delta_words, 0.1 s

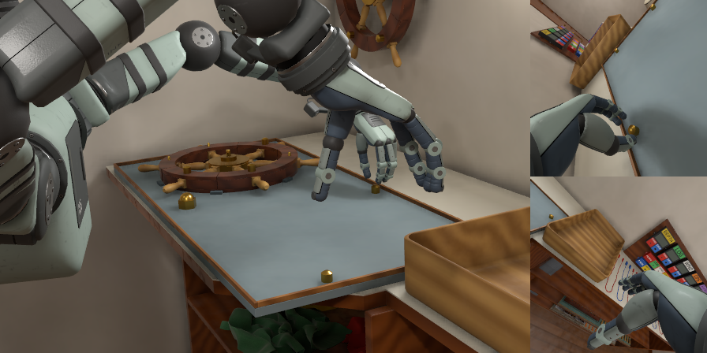R 85 198 659, 0 100 1, 98 0 20, 81, tips 13 -10 103, 18 89 104, 3 90 105, -11 90 102. L 178 391 1361, -1 100 0, -54 0 84, 26, tips 13 -20 105, 20 -59 105, 5 -59 105, -8 -34 56. Base. Camera 438, -2 27 96, 100 7 0

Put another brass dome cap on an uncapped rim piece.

R right 0 tipaway 0 L down 3 tipaway 0 close 1t500501500i500500500m500500500r500500500 B500500500
